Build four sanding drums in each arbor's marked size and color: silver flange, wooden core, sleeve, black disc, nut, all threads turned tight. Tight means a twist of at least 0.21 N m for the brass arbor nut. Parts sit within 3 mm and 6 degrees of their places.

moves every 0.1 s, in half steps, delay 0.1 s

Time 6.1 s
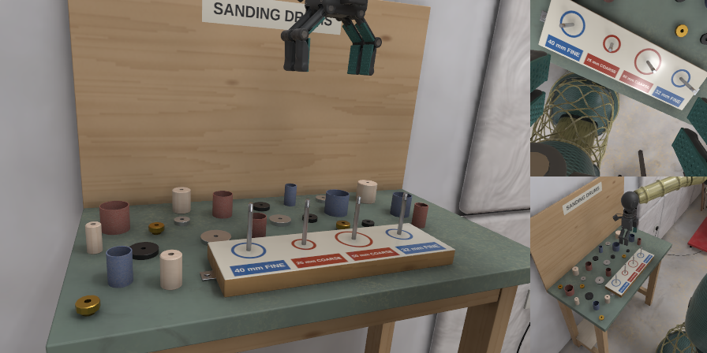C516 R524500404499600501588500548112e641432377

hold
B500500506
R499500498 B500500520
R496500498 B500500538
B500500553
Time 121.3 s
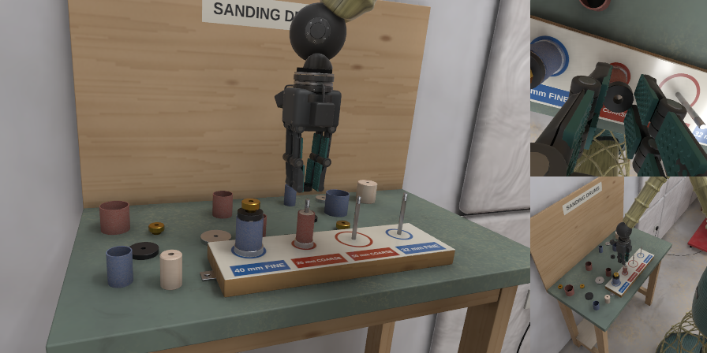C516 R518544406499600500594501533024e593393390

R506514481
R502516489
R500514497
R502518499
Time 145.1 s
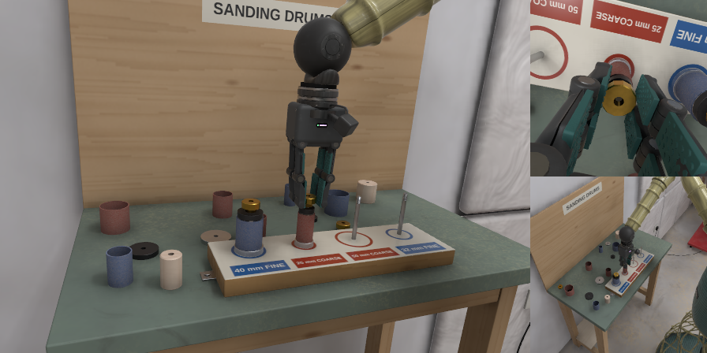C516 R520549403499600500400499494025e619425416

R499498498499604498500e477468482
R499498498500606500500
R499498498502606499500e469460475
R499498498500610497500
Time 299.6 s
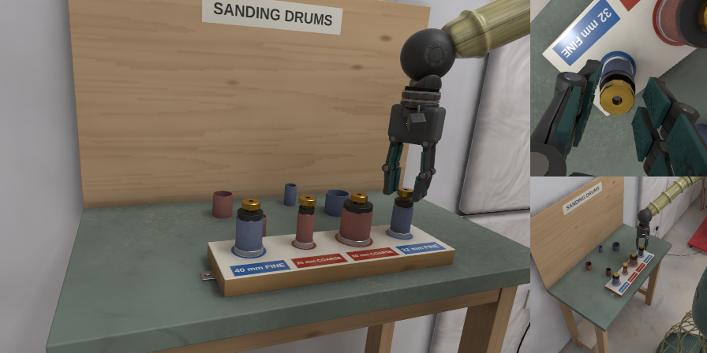C516 R567549420499600501411499546040e674438402

R499498498500476500500
R499498498500496500500
R499500498500500500476
R500500500
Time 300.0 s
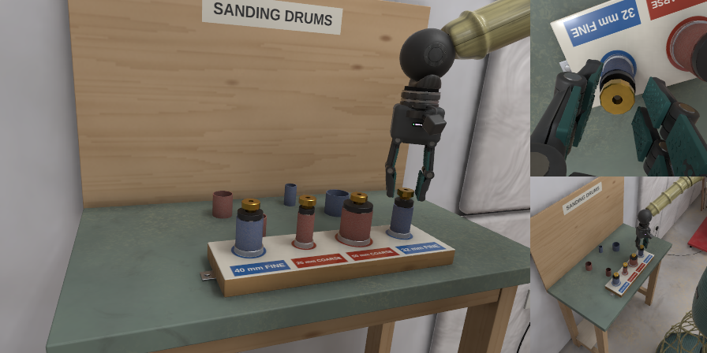C516 R567548420499600500404499527040e674438403

hold
hold
R497498500500506500500e506506501
R497498500501540502500e499496498
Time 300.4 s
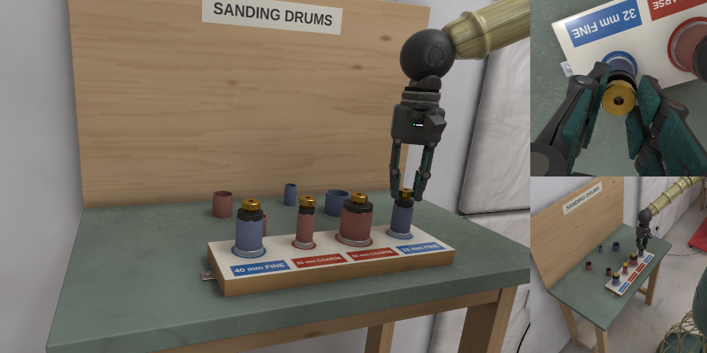C516 R567549420500600500404500528027e674439403

R497498500501582502500e489478495
R497498500500602500500e484468495
R497498500500606500500e482468493
R497498500500608500500e480464493
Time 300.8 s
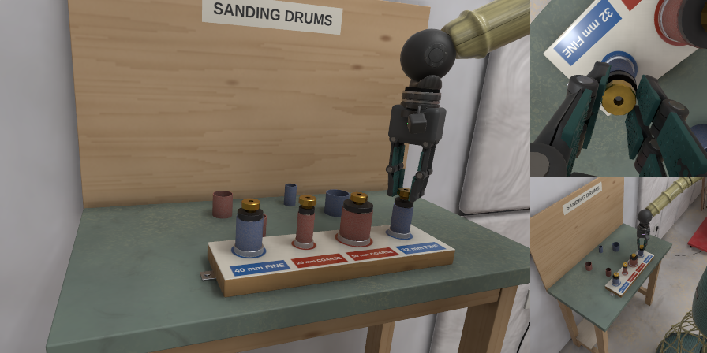C516 R567549420500600500436500577027e671433402

R497498500500608500500e477462492
R497498500500608500500e473458490
R497498500500608500500e470456490
R497498500500608500500e467456489
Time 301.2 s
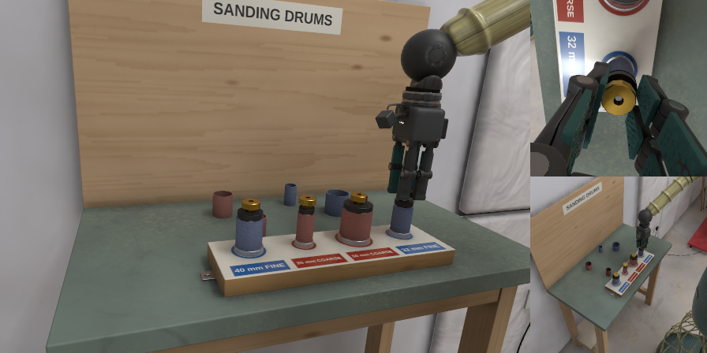C516 R567549420499600500500500600027e667427400

R496498501500608500500e465454489
R497498502500608500500e459454488
R497498502500608500500e458452486
R497498502500608500500
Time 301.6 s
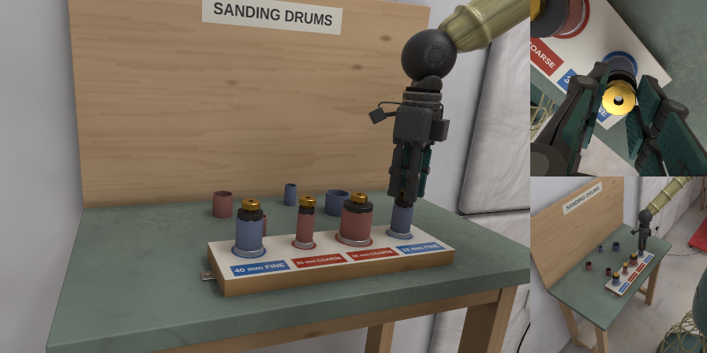C516 R567549420499600501578500562027e657415397

R497498502500608500500e447448482
R497498502500608500500
R498498501500608500500e437446479
R498498501500608500500
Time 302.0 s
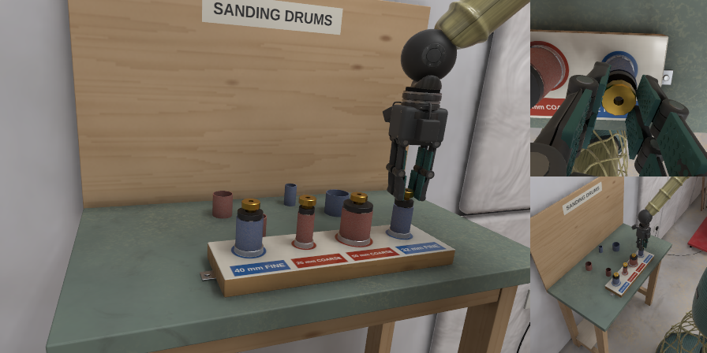C516 R567549420499600500600501497027e648406394

R498498501500610500500e424446474
R498498501499610498500
R500498503499608498500e414452471
R500498503500608497500e412456471
